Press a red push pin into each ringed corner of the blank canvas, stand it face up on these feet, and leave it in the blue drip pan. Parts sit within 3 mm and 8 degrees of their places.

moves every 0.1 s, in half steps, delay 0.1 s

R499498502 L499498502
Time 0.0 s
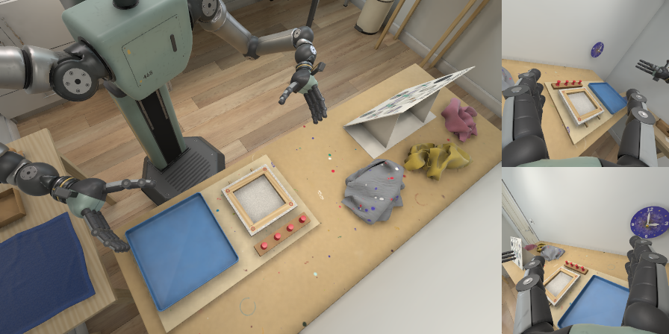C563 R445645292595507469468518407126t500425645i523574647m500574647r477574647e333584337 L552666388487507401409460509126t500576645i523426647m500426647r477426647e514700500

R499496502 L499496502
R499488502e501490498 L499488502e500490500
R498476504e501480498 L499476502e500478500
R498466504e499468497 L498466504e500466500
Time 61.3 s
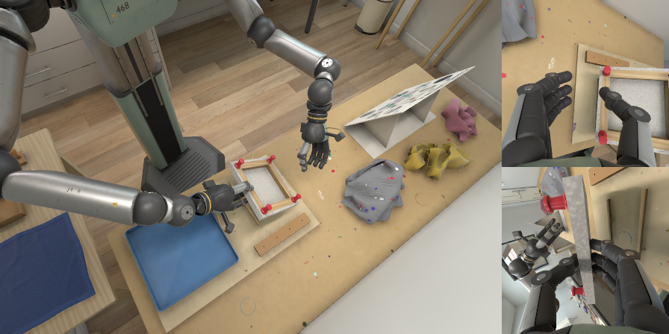C563 R509683323571554546447583483012t500485644i523514647m500514647r477515646e388613301 L564690350503578437423462449043t500531645i523471647m500471647r477471647e518648456

R474462486552528515500 L588472496504492473500
R469462486558530518500 L572476498502494477500
R470464484558530518500 L549482498501496483500
R466468482557530520500 L524488500
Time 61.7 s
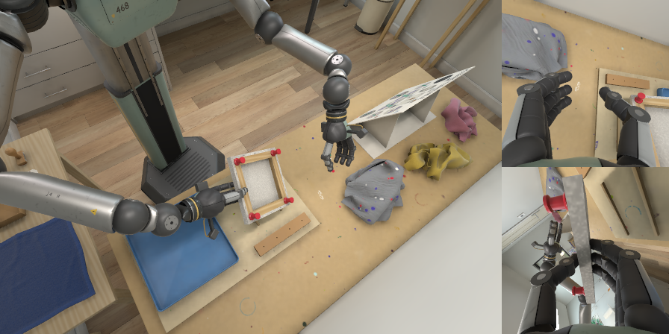C563 R503675319574545550438574527012t500485644i523514647m500514647r477515646e380613301 L583685349519577440420477445043t500531645i523471647m500471647r477471647e524642454

R462474478557528524500
R456480475556526526500
R453484472555528528500i500482492
R450490470556526532500
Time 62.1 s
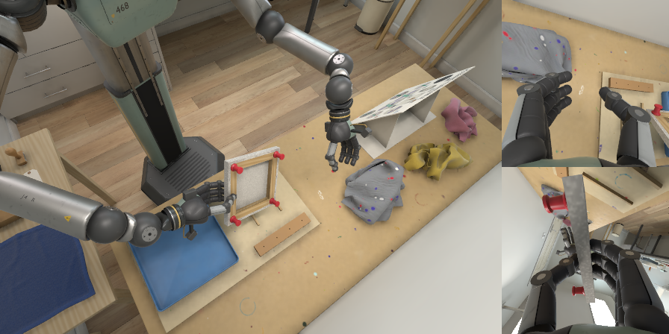C563 R495670314577537551437541566012t500485644i523513646m500514647r477515646e371613303 L585684349521577440420479444043t500531645i523471647m500471647r477471647e525641454

R450494470556524532500
R448494469556524532500
R446496469554524531500
R447500467553526533500
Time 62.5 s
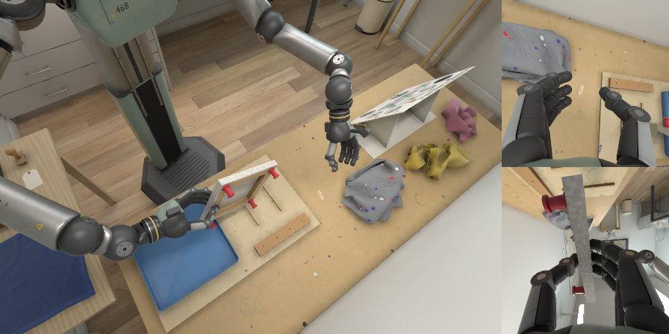C563 R484669306578536552447494585012t500485644i523513646m500514647r477516646e363611304 L585684348521577440420479444043t500531645i523471647m500471647r477471647e525641454

R447506471553526533500
R446512469555526534500
R446518469552526535500
R446524469550526534500
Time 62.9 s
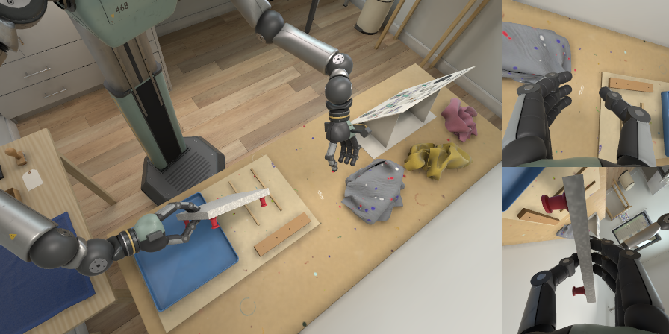C563 R472672298579536550472448581012t500485644i523513646m500515647r477516647e357610306 L585684348521577440420479444043t500531645i523471647m500471647r477471647e525641454

R448528469550526534500
R446534469551526537500
R445538470550524539500
R448536469548524535500
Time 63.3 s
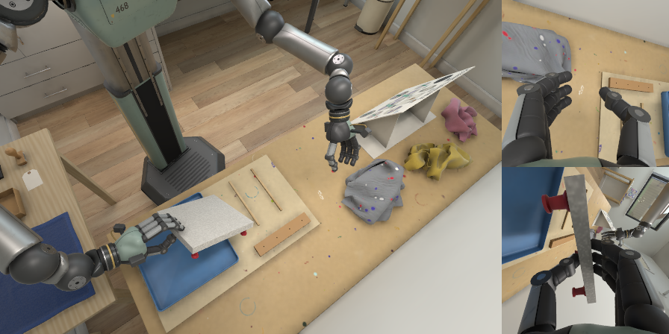C563 R460679291578539549505418557012t500486644i523514647m500515647r477516647e355610307 L585684348521577440420479444043t500531645i523471647m500471647r477471647e525641454

R452536471546524534500
R461530480536520528500
R473518487524514520500t500526485m500481492r500481492
R486506496513506510500
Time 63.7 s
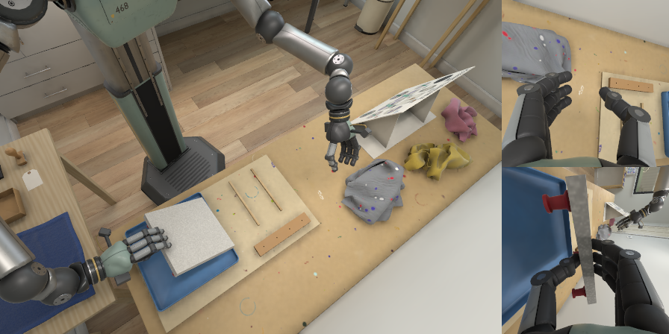C563 R450687284577542549532409527011t500486644i523514647m500515647r477516647e358612306 L585684348521577440420479444043t500531645i523471647m500471647r477471647e525641454

hold
Rt500527485i500480491m500480491
hold
Rt500528484m500479491r500480491
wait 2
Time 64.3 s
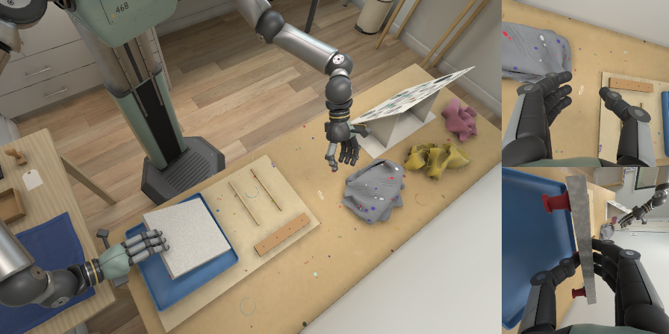C563 R449688284576542549536409523011t500486643i523514647m500515647r477516647e360613306 L585684348521577440420479444043t500531645i523471647m500471647r477471647e525641454

R498496504501500498500
R498506504
R500520504
R500530504
R500530504
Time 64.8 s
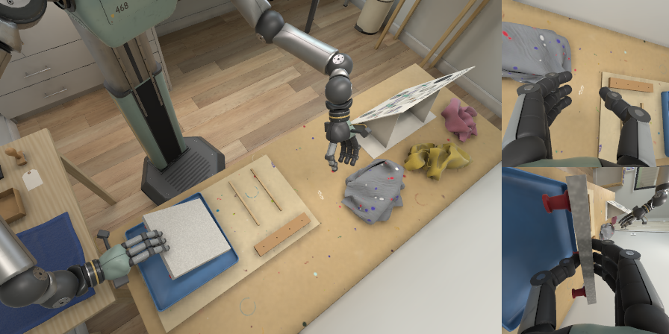C563 R449690284576542550535409523011t500486643i523514647m500515647r477516647e361614306 L585684348521577440420479444043t500531645i523471647m500471647r477471647e525641454

R495526502
R488524497t500527485
R483526494
R485526495
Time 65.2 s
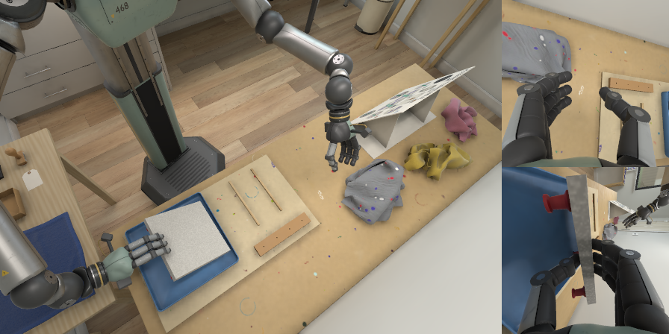C563 R448697283576542550535409523011t500486643i523514647m500515647r477516647e366617305 L585684348521577440420479444043t500531645i523471647m500471647r477471647e525641454

R486526496497500501500t500515494i500489496m500489496r500490497
R490522498497500503500t500501499i500500501m500501500r500501500
R492518498495500506500t500501499i500501500
R494516499493500510500t500502498i500502500m500502500r500502500
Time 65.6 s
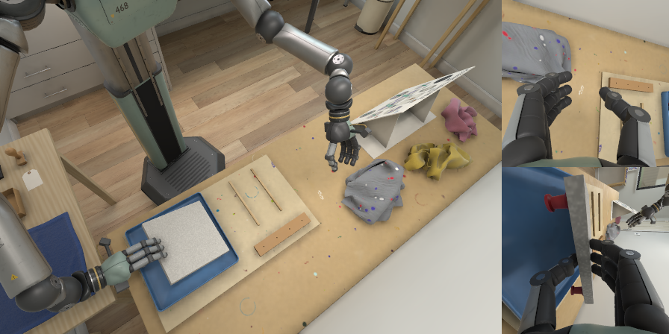C563 R445703281576542550535409523014t500483645i523514647m500514647r477515646e372618305 L585684348521577440420479444043t500531645i523471647m500471647r477471647e525641454

R495516502492500512500i500500499m500500501
R497514503491500514500t500502499m500501500
R498516504490500513500t500499499i500503500m500503500r500504500
R500516504490500513500t500494500i500509500m500509499r500508500
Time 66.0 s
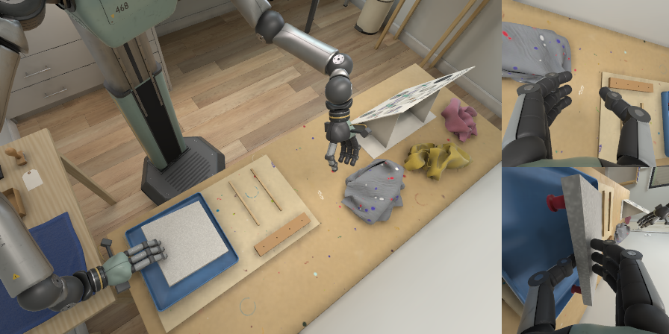C563 R444707280572551547543414528018t500482644i523516647m500517648r477517646e371618305 L585684348521577440420479444043t500531645i523471647m500471647r477471647e525641454

R500516504491500514500t500497499i500506500m500506499r500504500
R501516503491500514500t500494500i500506499m500505499r500504500
R502516505491500516500t500495500i500502500m500501500
R502514505491500516500t500491500i500504500m500504500r500505500
